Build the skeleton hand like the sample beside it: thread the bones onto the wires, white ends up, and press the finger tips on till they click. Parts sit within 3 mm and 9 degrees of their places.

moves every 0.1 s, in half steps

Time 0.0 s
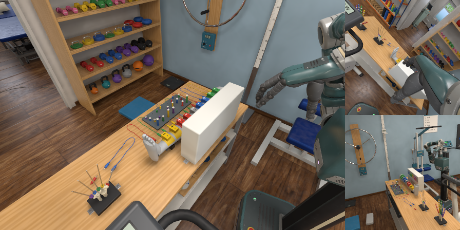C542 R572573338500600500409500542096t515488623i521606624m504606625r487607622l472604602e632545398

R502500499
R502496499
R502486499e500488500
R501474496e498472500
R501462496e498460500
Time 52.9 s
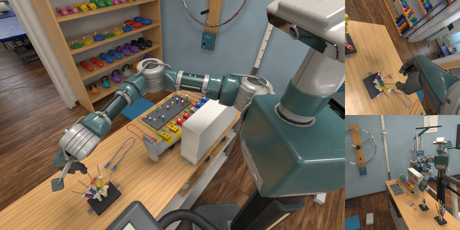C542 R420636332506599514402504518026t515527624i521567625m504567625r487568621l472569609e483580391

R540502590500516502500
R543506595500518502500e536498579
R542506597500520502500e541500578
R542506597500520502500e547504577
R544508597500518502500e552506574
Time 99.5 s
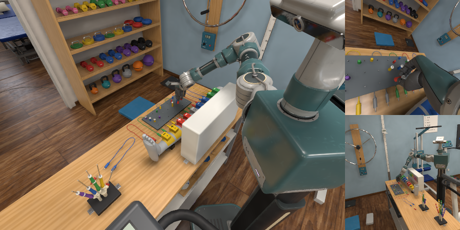C542 R508674478494600496480503598005t516538624i521556625m504559626r487552622l473554609e584578447

R440472418491494510500
R440470418493494511500
R440472418493492511500
R440472418491492510500
R440472418491492510500
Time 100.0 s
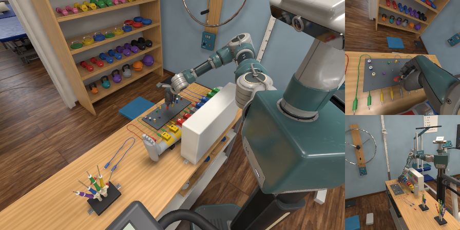C542 R493668458486598489474507596005t516538624i521556625m504559626r487552621l473554609e578579448

R439470419493494511500e464514506
R440472418493494511500e458516504
R440472418491492510500
R440470418492492508500
R440470418494494509500
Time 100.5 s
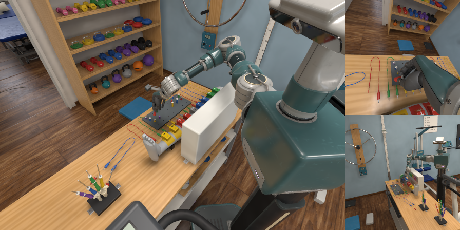C542 R475659434478596480467511594005t516538624i521556625m504559626r487552621l473554609e566582450

R440472418493494511500
R442472418491492510500i500496499m501494497
R442472418491492510500
R444472418493494511500
R447476413493494511500
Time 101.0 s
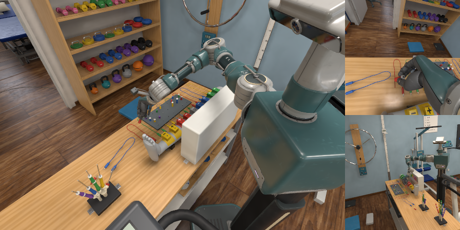C542 R458652412471592473460514590005t516538624i521556625m504559626r487552621l473554609e548583448

R454482409491492512500
R461488404491492512500e432498482
R469494400493492511500
R475500397493492511500
R484508395491492510500
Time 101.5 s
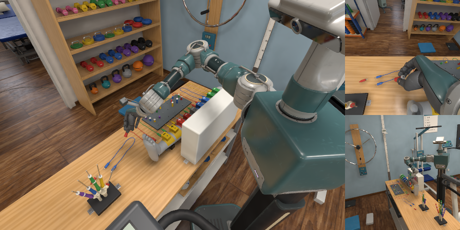C542 R448650387464586464452516586005t516538624i521556625m504559626r487552621l473554609e529584442

R490510395491494510500
R494512396493494511500e433516461
R494514404493494511500
R495514417494494509500
R494516439
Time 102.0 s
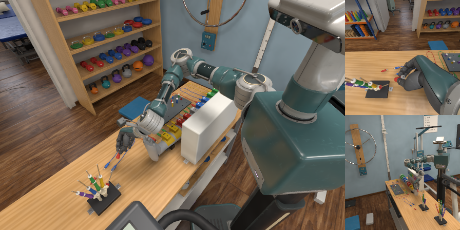C542 R445653361459580456446517582005t516538624i521556625m504559626r487552621l473554609e512590432

R493518461497498503500
R496512483
R501504494
hold
hold
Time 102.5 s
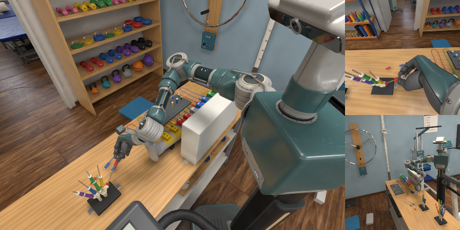C542 R444656356459579455445518581005t516538624i521556625m504559626r487552621l473554609e509592428

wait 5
R500500498503500497500t499509497i500497499m500493497
R499502498508500494500
R496504493508500494500
R496508493
R498508493
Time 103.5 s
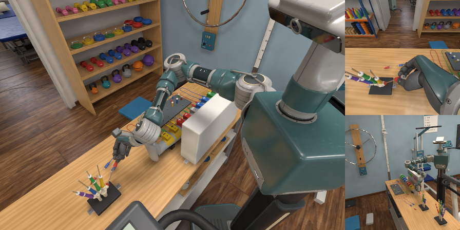C542 R443657355462582458445516582005t516538624i521556625m504559626r487552621l473554609e506592426

R498508493e493498494
R498508493
R498508493
R499506494
hold
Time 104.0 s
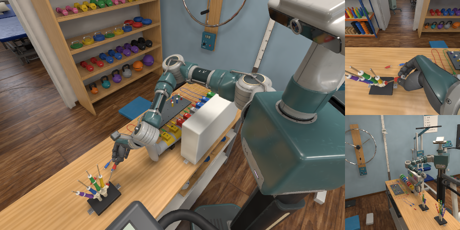C542 R442659354462582458445516582005t516538624i521556625m504559626r487552621l473554609e504592425

hold
hold
R495514488
R485532478t499507498i500498500m500495498
R475552467t500502499i500499500m500498499
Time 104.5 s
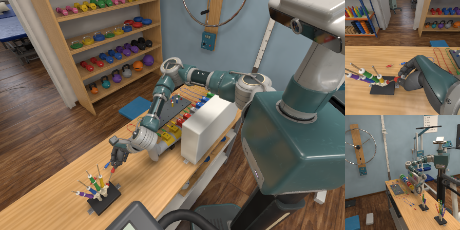C542 R439664351462582458445516582005t516538624i522556625m504559626r487552621l473554609e502595422

R470560462t500499500i500501500m500501500l500501500e468530455
R474554465t500499500m500501500r500502500l500502500e473530458
R482540473t500501500m501500500r500501500l500501500e485530470
R491520486t500500499m501500500r500501500l500501500e497524487
R499506496t500496500i500504500m500504500r500504500l500504500e501510496
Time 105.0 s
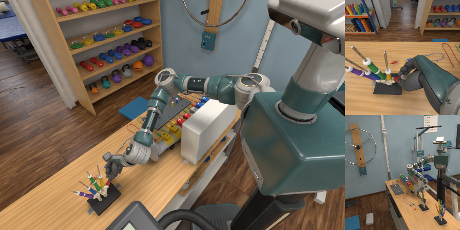C542 R433675345462582458445516582008t516536624i522557625m504561626r487553621l473555609e497602413

Rt500495500i500505500
hold
Rm500500499r500507500l500506500
Rt499499500l500507500
hold
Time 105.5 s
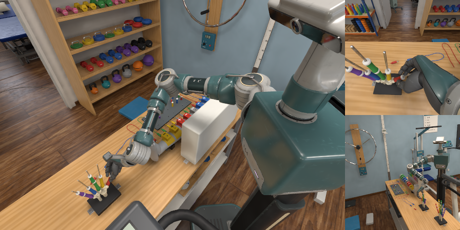C542 R433675345462582458445516582016t516532624i522562625m504563625r487562621l473564609e497602413

Rr500502501
hold
hold
R510482509t500499500i499501500r500501500
R520464519t500497500i499503500m500502500r500503500l500502500
R529444534
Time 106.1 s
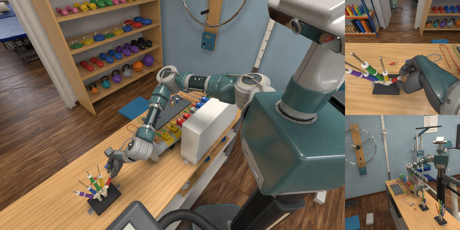C542 R436670348462582458445516582019t515530624i521564625m504564625r487565622l473567609e499601416

R535436543i500502500
R531444557501504496500e541462553
R524458570503508495500e543460552
R519468585504510491500
R518470595507510489500
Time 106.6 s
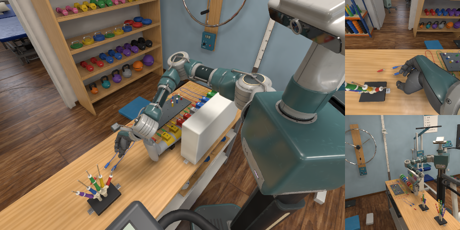C542 R443658367463585462451517586022t515529624i521565625m504565625r487566622l473568609e510591430

R519470601507510489500
R521470602506512491500
R525476601506512491500e568476541
R529482600507512489500e569478537
R533488601507512489500e572484534
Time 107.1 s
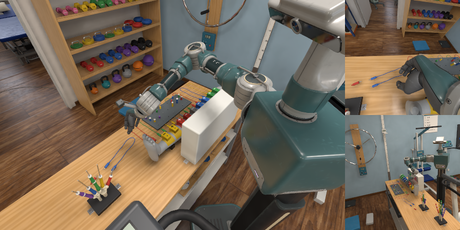C542 R449652395468590471462516591022t515529624i521565625m504565625r487566622l473568609e528585442

R538496600507512489500e573490530
R542504597505512489500e569494523
R547508594507512489500
R552514591507512489500
R555520589507512489500
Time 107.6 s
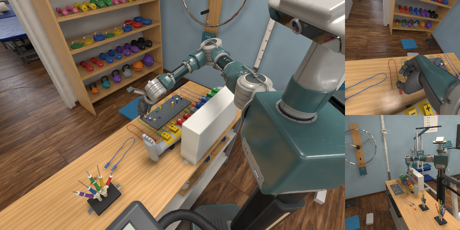C542 R460654418474594478472515595022t515529624i521565625m504565625r487566622l473568609e546583448

R555522589506512491500
R555522587506512491500
R557524588507512489500
R555522587507512489500
R555522587507512489500
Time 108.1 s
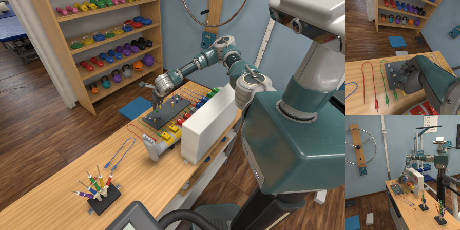C542 R475661445481597486485511598022t515529624i521565625m504565625r487566622l473568609e561582450

R557522588506512491500
R557524588504512491500
R555522587505512489500
R555522587507512489500e525502500
R555522587507510489500e520504501
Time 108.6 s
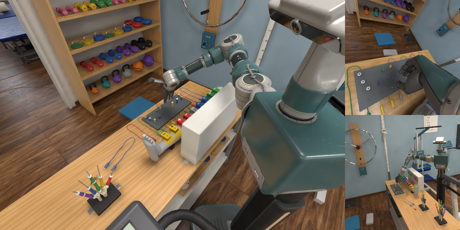C542 R489667467488599492496508600022t515529624i521565625m504565625r487566622l473568609e570580449

R555522587506510491500e513502499
R555522587506512491500e502498500
R555524585507512489500e498502501
R550524582506512491500
R543534570506510493500
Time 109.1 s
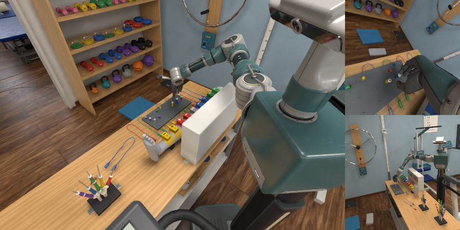C542 R504674493497600498508502600022t515529624i521565625m504565625r487566622l473568609e572580449

R534542554506506493500
R521546532503504495500
R507542512
R502526500
hold
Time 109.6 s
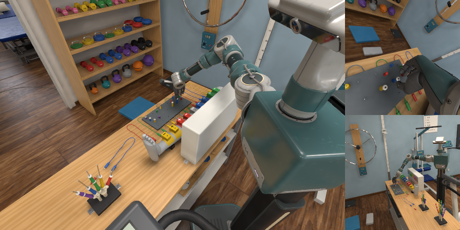C542 R508684500500600499510501599022t515529624i521565625m504565625r487566622l473568609e564582450

hold
hold
hold
R502510499r500499500
R503522497t500504500i500498500m500499500r500496500l500496500
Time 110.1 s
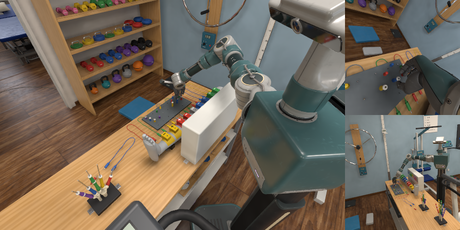C542 R508686500500600500510500599022t515529624i521565625m504565625r487565622l473567609e564582450

R501528496t500501500m500498500r500497500l500498500
R501526496t500504500i500495500m500495500r500494500l500495500
R501518496i500495500r500494500l500495500
R502508499t500503500i500495500m500495500r500494500l500495500
Rt500503500i500495500m500495500r500494499l500494500
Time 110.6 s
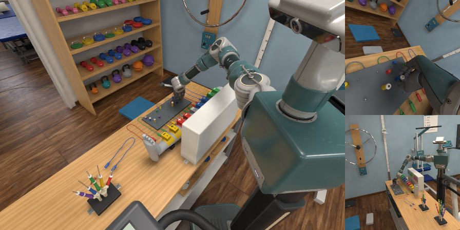C542 R508691500500600500510500599011t515533624i521559625m504559625r487557622l472560609e559584449

Rt500503500i500495500m500495500r500494500l500494500
R501498496t500503500i500495500m500495500r500495500l500494500
Rt500499500i500499500m500497500
Rt500504499i500497499m500500499
Rt501509498i500495498m500500499
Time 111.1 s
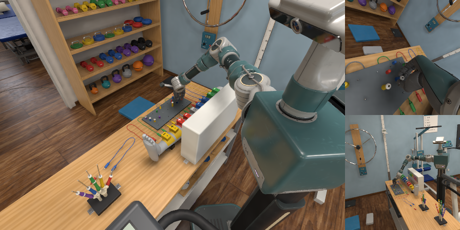C542 R508691499500600500510500599007t515534624i521556626m504556625r487551622l472553609e559584449

Rt501512496i500494497m500499498
Rm501497499
R501498496t501510497i499492498m501495499r500498500l500498500
Ri499492498
Rm500495498
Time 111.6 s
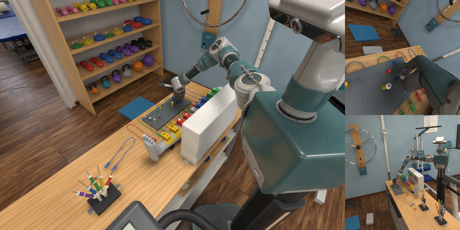C542 R508691499500600500510500599005t515536624i521556626m504556626r487550622l472552609e559584449

hold
R503488497
R503468497
R498450491500498500500
R491440477500496500500
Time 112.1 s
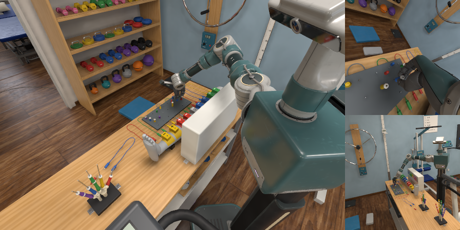C542 R508684498500600500509500600005t515536624i521555626m504555625r487549622l472551609e564582450

R479444458500490500500
R466456438500484498500
R455468423500480498500
R448472416500478498500
R447472411500478498500
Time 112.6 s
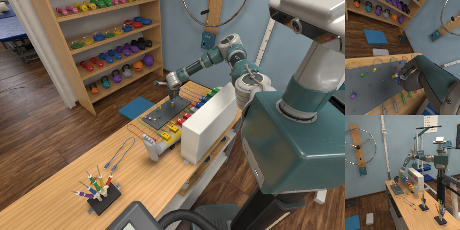C542 R497674480502600501493500600005t515536624i521555626m504555625r487549622l472551609e568580449

R446470409500478498500
R446470409500476498500
R446470409500476498500
R448472409500478498500
R446470409500478498500
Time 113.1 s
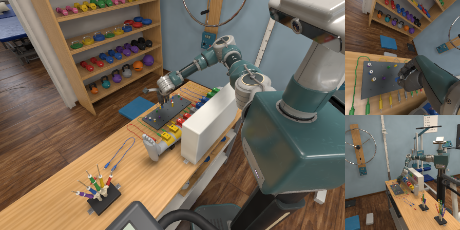C542 R484667459503600502474499597005t515536624i521555626m504555625r487549622l472551609e562581450

R448470409500476498500
R448470409499476498500
R447470411499476498500
R448470409500478498500
R448470409500478498500e437502489
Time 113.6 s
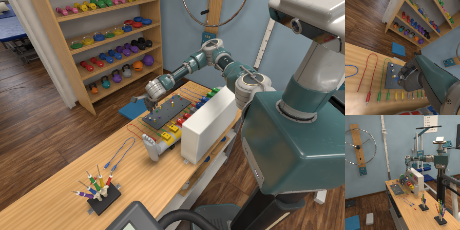C542 R468658432505600503452500588005t515536624i521555626m504555625r487549622l472551609e548584448

R448470409500478498500e433498486
R448470409500476498500e432500482
R450470408500476498500t502511497m500497499e431502477
R452470408500476500500e432498473
R453472406500476500500e435498472
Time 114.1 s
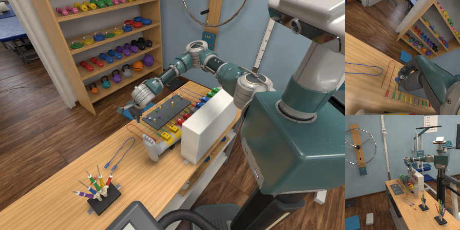C542 R454651408506600505434500575004t515536624i521555626m504556626r487549622l472551609e530584442

R455472407499478498500e430498465
R455472405499478498500e433494463
R455470405500476498500e432492457
R457472405500476498500e432492451
R458472403500478500500e436490450
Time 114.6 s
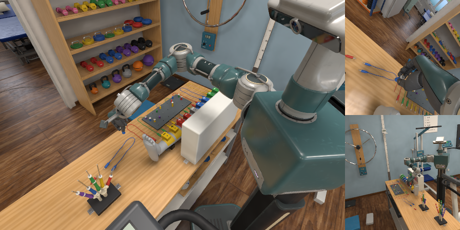C542 R441644384507600506420502560004t515536624i521555626m504556626r487549622l472551609e511582431

R459472404500478500500
R462472402500476498500
R462474402500476498500
R462474402500478498500
R462472402500478500500e450486432
